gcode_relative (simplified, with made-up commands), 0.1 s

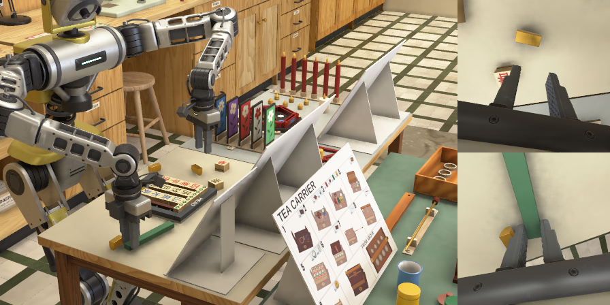R 497 -286 26, 0 0 -100, 99 -11 0, 19. L 363 178 71, 0 0 -100, -95 31 0, 35. Base. Camera 1509 -1317 879, -53 75 -40, 82 58 0

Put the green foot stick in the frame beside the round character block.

T1 G91 G1 X-4.2 Y4.6 Z15.3 A0.0 B0.0 C0.2 S11.0
